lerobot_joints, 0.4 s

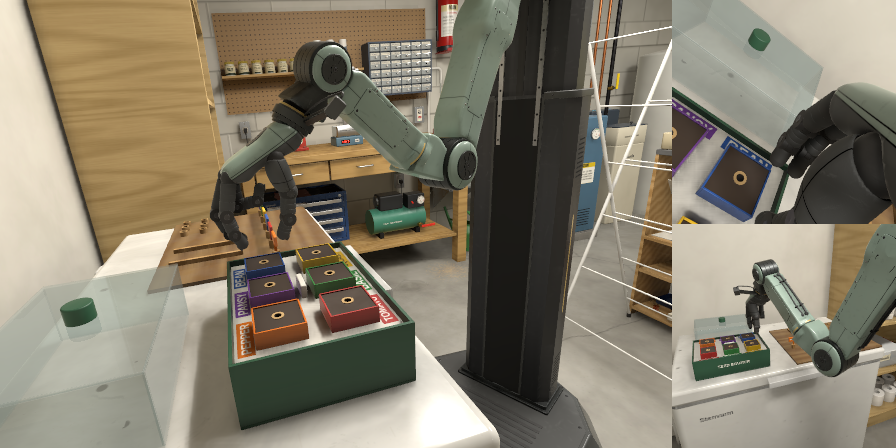R joints 7 17 113 -12 -94 17, 637 -90 121, 0 1 -100, 88 -47 0, 44, tips 20 25 148, 31 87 150, 8 88 150, -14 48 79. Torso joints 678. Base. Camera 915 393 297, -63 -71 -30, -73 68 -8
{"j1.pos": 6.7, "j2.pos": 16.7, "j3.pos": 112.7, "j4.pos": -12.1, "j5.pos": -94.1, "j6.pos": 16.5, "grip.pos": 38, "thumb_x.pos": 19.8, "thumb_y.pos": 24.5, "thumb_z.pos": 148.4, "index_x.pos": 30.8, "index_y.pos": 87.1, "index_z.pos": 150.3, "middle_x.pos": 8.1, "middle_y.pos": 87.7, "middle_z.pos": 149.9, "ring_x.pos": -13.7, "ring_y.pos": 48.4, "ring_z.pos": 79.5, "t1.pos": 677.6, "forward.pos": 0.0, "left.pos": 0.0, "turn_left.pos": 0.0}

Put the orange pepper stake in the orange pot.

{"j1.pos": 18.9, "j2.pos": 10.7, "j3.pos": 119.0, "j4.pos": -5.0, "j5.pos": -93.0, "j6.pos": 6.5, "grip.pos": 20, "thumb_x.pos": 19.9, "thumb_y.pos": 33.4, "thumb_z.pos": 148.5, "index_x.pos": 30.9, "index_y.pos": 76.0, "index_z.pos": 150.4, "middle_x.pos": 8.1, "middle_y.pos": 76.6, "middle_z.pos": 149.9, "ring_x.pos": -13.7, "ring_y.pos": 48.4, "ring_z.pos": 79.6, "t1.pos": 677.6, "forward.pos": 0.0, "left.pos": 0.0, "turn_left.pos": 0.0}
